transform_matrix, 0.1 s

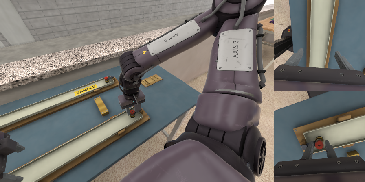R 377 -251 54, 0 0 -100, 31 95 0, 33. L 430 175 113, 0 0 -100, 99 -12 0, 92. Base. Camera 117 -54 525, 53 -47 -70, -66 -75 0
right matrix: -0.949 0.315 0.001 0.377 0.315 0.949 -0.002 -0.251 -0.002 -0.002 -1.000 0.054; gripper: 0.033
left matrix: 0.125 0.992 -0.001 0.430 0.992 -0.125 0.000 0.175 0.000 -0.001 -1.000 0.113; gripper: 0.092
base: 0.000 0.000 0.000

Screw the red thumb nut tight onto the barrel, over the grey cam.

right matrix: -0.987 -0.159 0.001 0.377 -0.159 0.987 -0.001 -0.251 -0.001 -0.002 -1.000 0.054
left matrix: 0.125 0.992 -0.001 0.430 0.992 -0.125 0.000 0.176 0.000 -0.001 -1.000 0.113
